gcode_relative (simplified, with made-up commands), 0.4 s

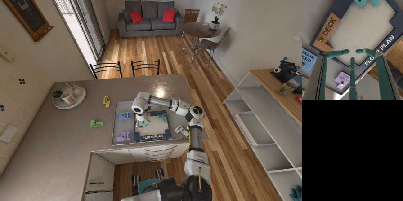R 508 -43 67, 0 -5 -100, -100 -4 1, 24, tips 0 -19 199, 16 10 200, -16 9 199. Base. Camera 88 -22 960, 59 -12 -80, -20 -98 0

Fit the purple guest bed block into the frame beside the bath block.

G91 G1 X-23.8 Y90.4 Z-0.5 A1.5 B-0.3 C-0.2 S25.0
